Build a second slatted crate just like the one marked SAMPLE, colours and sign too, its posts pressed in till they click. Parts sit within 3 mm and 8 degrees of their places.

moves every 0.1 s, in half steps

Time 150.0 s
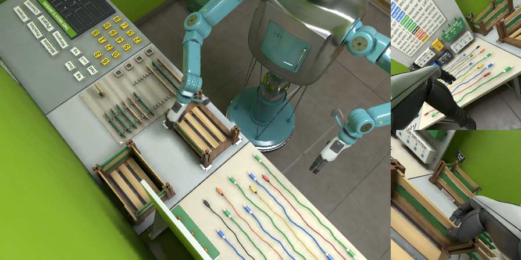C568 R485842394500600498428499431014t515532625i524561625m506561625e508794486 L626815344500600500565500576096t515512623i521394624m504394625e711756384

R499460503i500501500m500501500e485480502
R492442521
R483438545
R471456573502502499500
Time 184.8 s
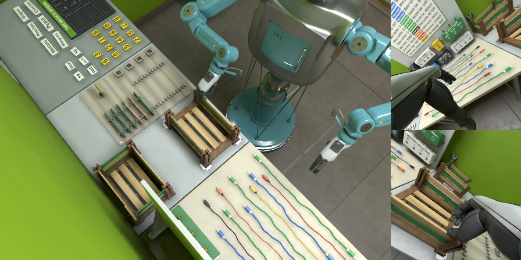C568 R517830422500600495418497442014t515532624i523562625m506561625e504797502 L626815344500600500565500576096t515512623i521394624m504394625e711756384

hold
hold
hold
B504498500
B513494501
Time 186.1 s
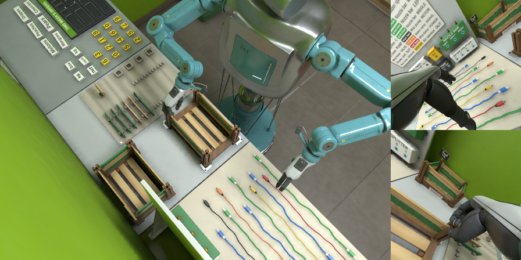C568 R480830403500600495419497442014t515532624i523562625m506561625e466797484 L590816327500600500564500577096t515512623i521394624m504394625e675756368

B518492500
R505496501
hold
hold
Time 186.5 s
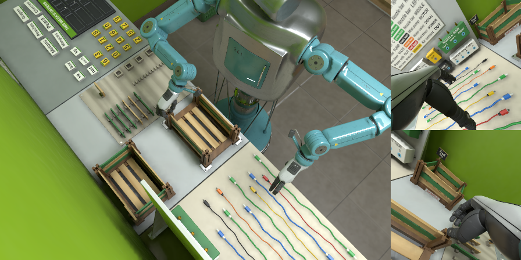C568 R476829401500600495419497442014t515532624i523562625m506561625e462797481 L586815325500600500564500577096t515512623i521394624m504394625e671756366

hold
R497502499
hold
hold
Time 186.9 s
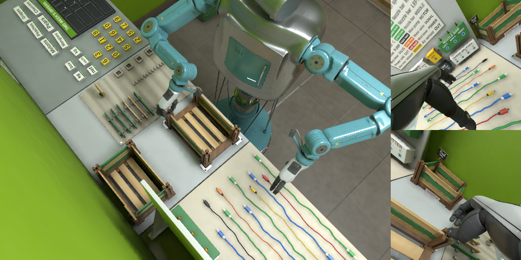C568 R476829401500600495419497442014t515532624i523562625m506561625e462797481 L586815325500600500564500577096t515512623i521394624m504394625e671756366

R485496502t500499500
R463496504
R433508505502498499500
R411520507503496501500
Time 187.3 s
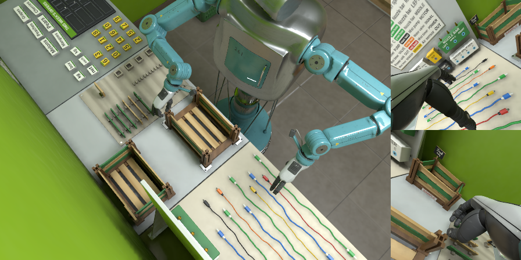C568 R469830402500600496419498441015t515532624i523562625m506561625e460795485 L586815325500600500564500577096t515512623i521394624m504394625e671756366

R400528508503496501500
R398532509500496500500
R400536508500496500500
R401538510e492486521
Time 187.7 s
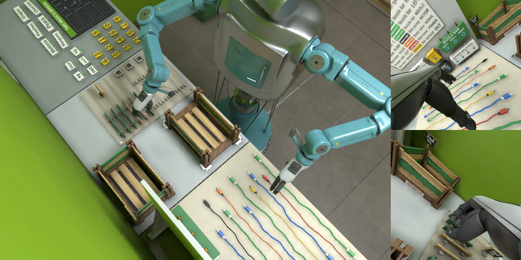C568 R447836404500600498421499439015t515532624i523562625m506561625e458793493 L586815325500600500564500577096t515512623i521394624m504394625e671756366

R403538509500498500500
R400540508501496502500
R402542507503496501500
R405544508
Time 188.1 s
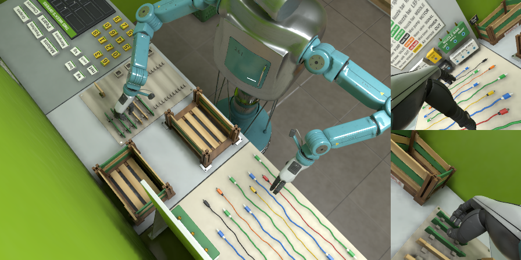C568 R426845405500600499422500437015t515532624i523562625m506561625e457791494 L586815325500600500564500577096t515512623i521394624m504394625e671756366

R408546506501498502500
R413548506501496502500
R437542503
R463534504
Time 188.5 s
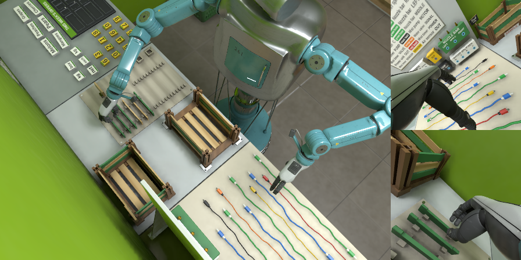C568 R409855407501600500424501435015t515532624i523562625m506561625e458792487 L586815325500600500564500577096t515512623i521394624m504394625e671756366

R484518500
R495508499
hold
hold
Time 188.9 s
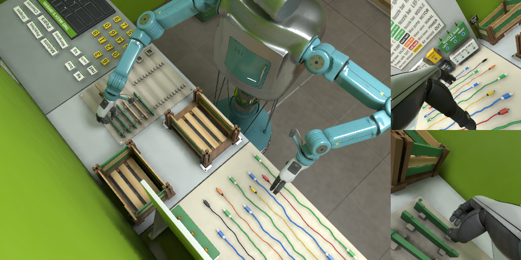C568 R406857407500600500424500435015t515532624i523562625m506561625e458792485 L586815325500600500564500577096t515512623i521394624m504394625e671756366

hold
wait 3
R503500501
hold
R501500502
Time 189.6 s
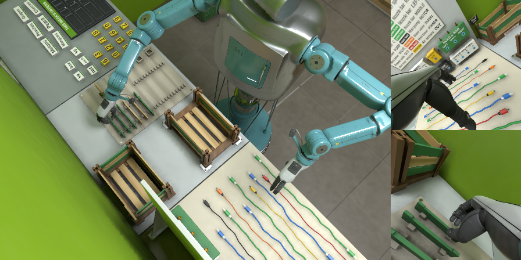C568 R407857407500600500424500435015t515532624i523562625m506561625e458792486 L586815325500600500564500577096t515512623i521394624m504394625e671756366

hold
hold
R500512500
R500522500
R500528500
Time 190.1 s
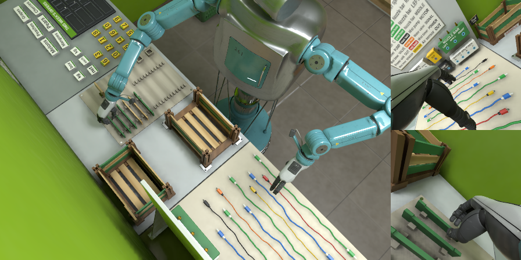C568 R407859407500600500424500435015t515532624i523562625m506561625e459793485 L586815325500600500564500577096t515512623i521394624m504394625e671756366

R500528500
R500518500
hold
hold
Rt500501500i500498500m500498500
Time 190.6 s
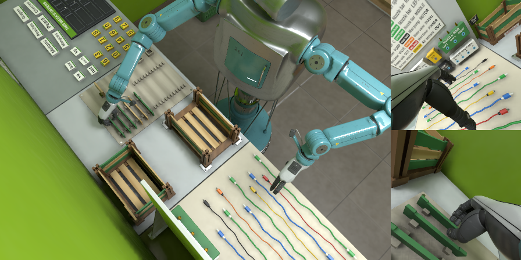C568 R407863407500600500424500435015t515532624i523562625m506561625e460795484 L586815325500600500564500577096t515512623i521394624m504394625e671756366

R500500500t500503500i500496500m500496500
Rm500496500
Rt500503500i500496500m500496500
Rt500503500i500496500m500495500
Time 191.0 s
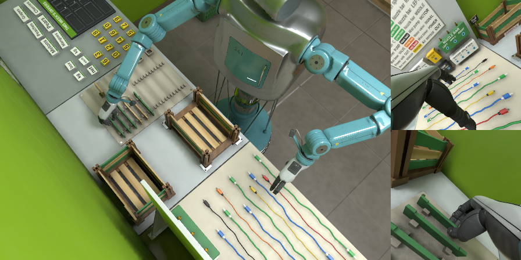C568 R407863407500600500424500435007t515535624i523557625m506557625e460795484 L586815325500600500564500577096t515512623i521394624m504394625e671756366

Ri500496500
Rt500503501i500495500m500495500
Rt500498500i500495500m500501500
Rt501504499i500499499m500498499
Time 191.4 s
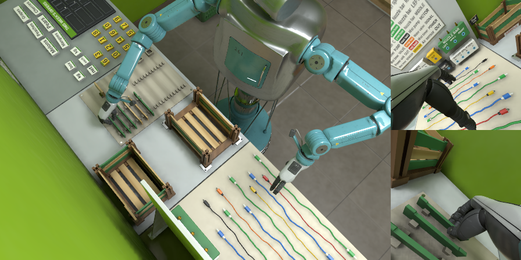C568 R407863407500600500424500435004t515534625i524553626m506554626e460795484 L586815325500600500564500577096t515512623i521394624m504394625e671756366

Rt501511496i499497498m500496497
Rt502517494i498495497m499493496
Rt501514495
Rt501514495i498493497m499493497
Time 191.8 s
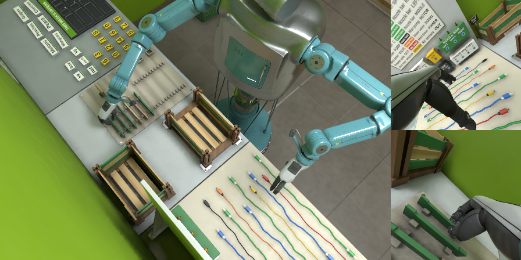C568 R407863407500600500424500435001t515537624i523554625m506553625e460795484 L586815325500600500564500577096t515512623i521394624m504394625e671756366

hold
hold
R500484500
R503464498500498500500
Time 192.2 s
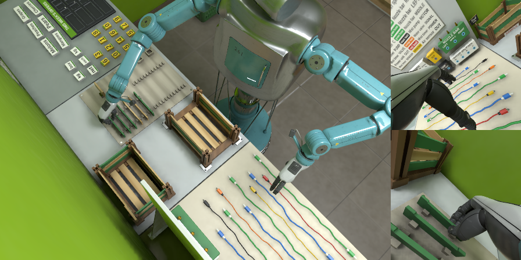C568 R407861407500600500424500435001t515537624i523553625m506553625e460794484 L586815325500600500564500577096t515512623i521394624m504394625e671756366

R518444494500492500500e484476524
R536432490500486500500e481472530
R559432481501478497500
R578440474501472497500
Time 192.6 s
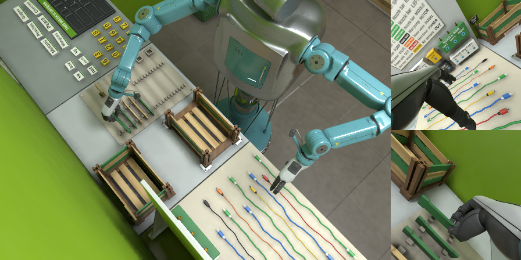C568 R416847404500600500433500426001t515537624i523554625m506553625e456789490 L586815325500600500564500577096t515512623i521394624m504394625e671756366

R589448470501466497500
R593454468501464497500
R594460467500464496500
R596464466500464496500
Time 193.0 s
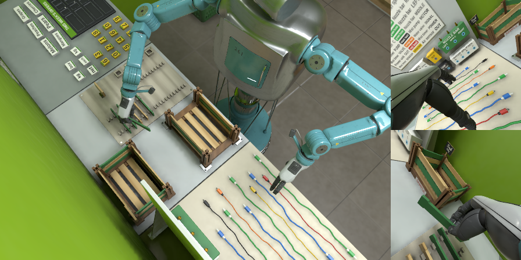C568 R436838397502600500453501412001t515537624i523554625m506553625e455788491 L586815325500600500564500577096t515512623i521394624m504394625e671756366

R599468467501464497500
R599470467501462497500e498492478
R599472467501462497500e500492472
R599472467498464497500e503496466
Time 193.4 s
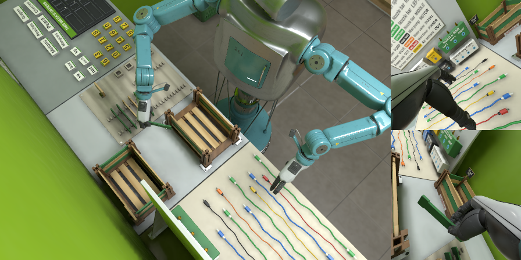C568 R457832390502600501479502402001t515537624i523554625m506553625e455786487 L586815325500600500564500577096t515512623i521394624m504394625e671756366

R599476467500464496500
R599478467501462497500
R598480465501462497500
R599480467501462497500
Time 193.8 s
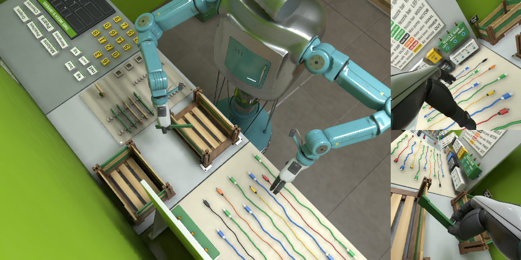C568 R478827383504600502507502400001t515537624i523554625m506553625e457787478 L586815325500600500564500577096t515512623i521394624m504394625e671756366

R599484467499464498500
R599486467499464498500
R599488467500464496500
R599490467500462496500
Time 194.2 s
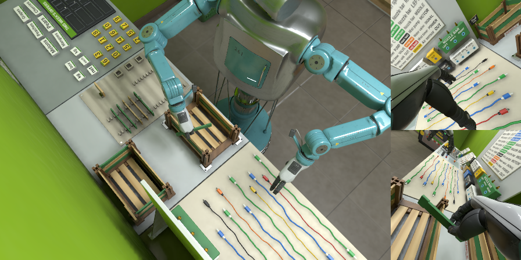C568 R500824376505600503533501406001t515537624i523554625m506553625e462787465 L586815325500600500564500577096t515512623i521394624m504394625e671756366

R597494468499462498500e534494436
R597498468499464498500
R597506468501464497500
R593512468501466497500
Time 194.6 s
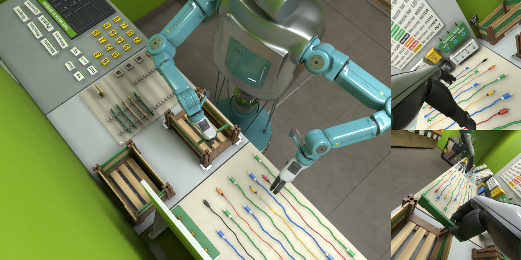C568 R520825370505600505558501418001t515537624i523554625m506553625e471787452 L586815325500600500564500577096t515512623i521394624m504394625e671756366

R567522476499476498500
R538526486499486498500
R516518495499494498500
R504508500
